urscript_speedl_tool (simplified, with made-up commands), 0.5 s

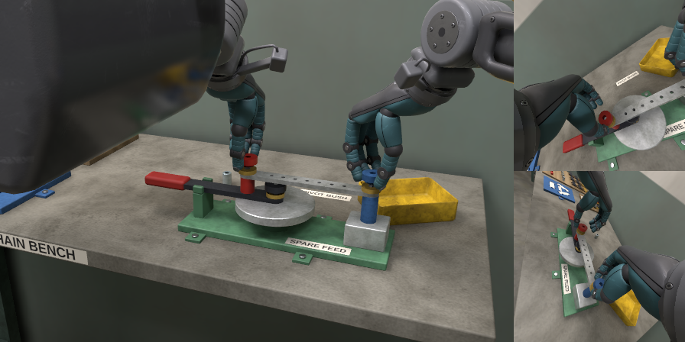R 155 269 656, 0 100 -1, -53 0 85, 21, tips 15 30 124, 21 64 125, 4 66 125, -12 61 122. L -12 270 734, -1 100 0, -25 0 -97, 44, tips 12 -16 125, 21 -74 125, 4 -75 125, -12 -75 122. Base. Camera 383, 0 38 93, 100 -1 0

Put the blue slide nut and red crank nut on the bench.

right: speedl(in_tool([0.000, 0.000, 0.000, 0.00, 0.00, 0.00]), a=5)
right: rq_move(239)
right: set_thumb([-0.002, 0.000, 0.001])
right: set_index([0.001, -0.001, 0.000])
right: set_middle([0.000, -0.002, -0.001])
right: set_ring([0.000, 0.000, 0.000])
left: speedl(in_tool([0.052, -0.013, 0.000, 0.00, 0.00, 0.00]), a=5)
left: rq_move(156)
left: set_thumb([0.004, -0.007, -0.002])
left: set_index([0.000, 0.000, 0.000])
left: set_middle([0.000, 0.000, 0.000])
left: set_ring([0.000, 0.000, 0.000])
set_base([0.000, 0.000, 0.000])
